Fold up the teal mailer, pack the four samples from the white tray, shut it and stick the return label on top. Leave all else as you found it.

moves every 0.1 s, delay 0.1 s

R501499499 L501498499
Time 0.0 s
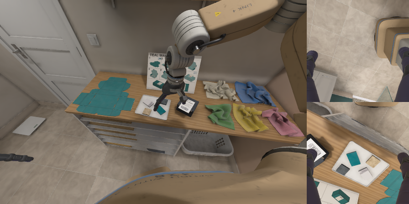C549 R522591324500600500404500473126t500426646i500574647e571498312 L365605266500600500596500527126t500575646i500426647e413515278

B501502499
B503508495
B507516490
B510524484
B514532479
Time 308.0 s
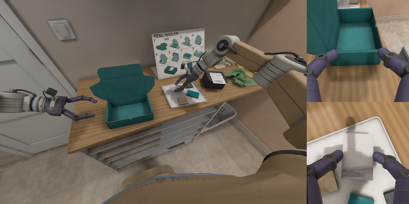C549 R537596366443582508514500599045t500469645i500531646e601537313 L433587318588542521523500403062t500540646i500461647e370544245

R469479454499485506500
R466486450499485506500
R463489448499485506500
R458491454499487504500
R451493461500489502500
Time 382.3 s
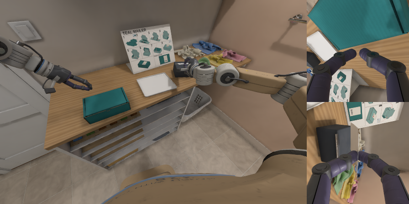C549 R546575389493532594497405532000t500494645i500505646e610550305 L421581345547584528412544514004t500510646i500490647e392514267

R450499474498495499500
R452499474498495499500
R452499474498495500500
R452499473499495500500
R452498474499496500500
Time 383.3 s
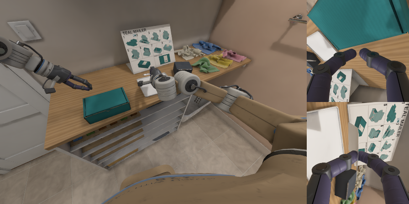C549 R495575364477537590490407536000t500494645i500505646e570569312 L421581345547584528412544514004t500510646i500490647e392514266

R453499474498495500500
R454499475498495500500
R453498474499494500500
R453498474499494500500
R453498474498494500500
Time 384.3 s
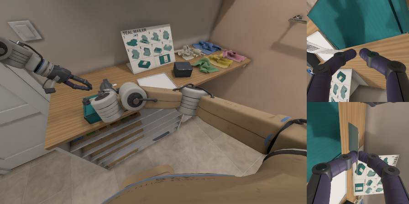C549 R446576339462542583482409538000t500494645i500505646e532560304 L421581345547584528412545514004t500510646i500490647e393514267

hold
hold
hold
hold
hold
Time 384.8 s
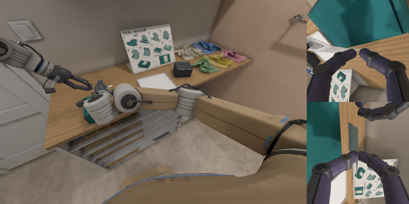C549 R445576338462542582482409538000t500494645i500505646e532560304 L421581345547584528412545514004t500510646i500490647e392514267

R502499500
hold
R502499499
Rt500518490i500470480
hold
R503504498
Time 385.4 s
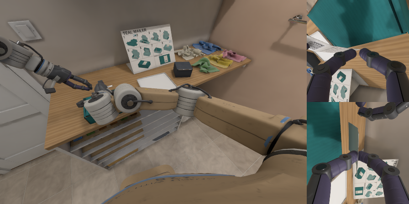C549 R445576338462542582482409538000t500494645i500505646e532560305 L421581345547584528412545514004t500510646i500490647e392514267

R506515497
R508522495 L512502503
R507521494 L531507510500501500500
R506516493 L542512514
R505514493 L542516513
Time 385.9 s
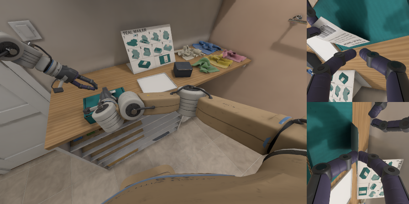C549 R447585336462542582482409538000t500494645i500505646e534562305 L431584349547584527412545515004t500510646i500490647e398516271

R504512493 L533518509
R504511492 L521520505
R504507494 L510519501
R503503497 L505516498
L503512498
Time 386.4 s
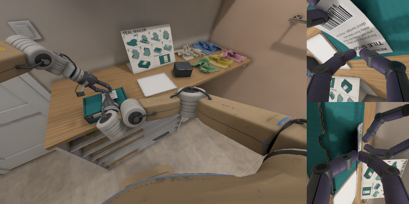C549 R449591333462542582482409538000t500494645i500505646e535563305 L441594351547584527412545515003t500510646i500490647e403523275

L502509498t500501500
L502509497
L502507497t500506503
L503506497499501500500t500508504
L503505497t500510505
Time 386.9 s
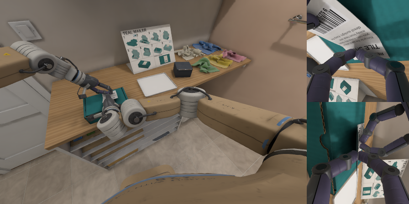C549 R449591334462542582482409538000t500494645i500505646e535563306 L440596352547584528412545516000t500504643i500489647e403524275

Lt500511505
Lt500513506
Lt500514506
Lt500515506
Lt500516506
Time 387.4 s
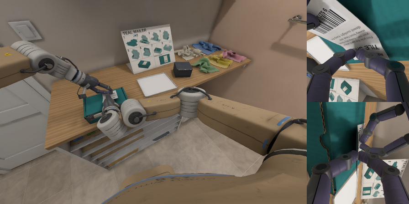C549 R449591334462542582482409538000t500494645i500505646e535563306 L440596352548583528412545516000t500505643i500489647e403524276

Rt500509496i500483492 Lt500517507
Rt500501500i500499500 Lt500518507
Rt500498500i500502500 Lt500519507
Rt500496500i500504500 Lt500520507
Rt500489500i500511500 Lt500521507
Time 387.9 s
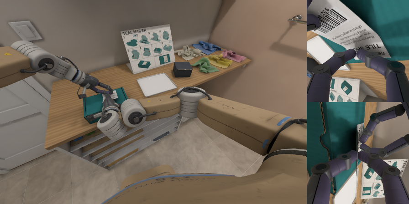C549 R448591334462542582482409538000t500492645i500507646e535563306 L440595352548583528412545516000t500506644i500489647e403524276

Rt500486500i500513500 Lt500522507
Rt500486500i500510500 Lt500523507
Rt500491500i500505500 Lt500523507
Rt500495500 Lt500524507
hold
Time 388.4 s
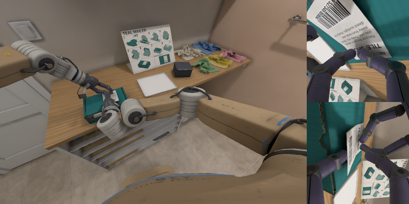C549 R448591334462542582482409538026t500476645i500519647e535563306 L441595352548583528412545516002t500508644i500490647e403524276

Lt500524507
Rt500498501
Lt500524507
Rt500499501
Rt500499501
Rt500500501 Lt500524507
hold
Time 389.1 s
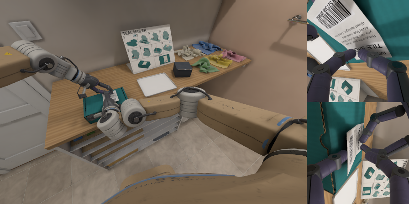C549 R448591334462542582482409538025t500477646i500519647e535563306 L441595352548583528412545516002t500508644i500490647e403524276

hold
R501499498t500501500
R502500496
R503500494t500501500 Lt500525507
R504499492
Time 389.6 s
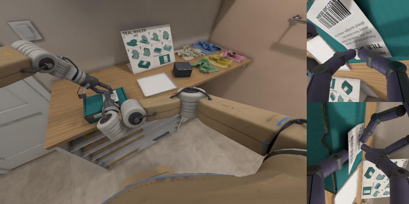C549 R449591333462542582482409538024t500479647i500519647e535563306 L441595352548583527412545516002t500508644i500490647e403524276

R506499489
R507499486t500500499
R507498485
R507498484
R506498485
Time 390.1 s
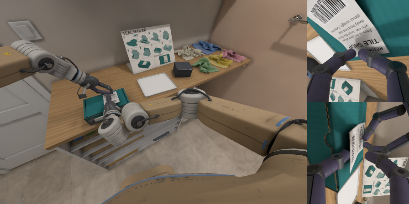C549 R451591329462542583483409538023t500480647i500519647e536565305 L441595352548583527412545516002t500508644i500490647e403524275

Rt500499498
hold
Lt500524507
Rt500501500
Rt500502501 Lt500523507
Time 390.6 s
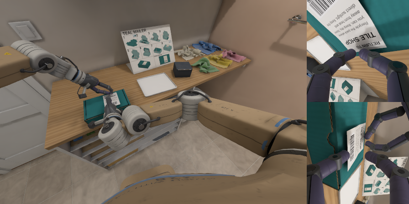C549 R452591327462542582482409538024t500479645i500519647e535566305 L441595352548583528412545516004t500510645i500490647e403524276

L500507498
L501503497499499501500t500522507
L503498496499498501500
L505494491
L506492486t500517504
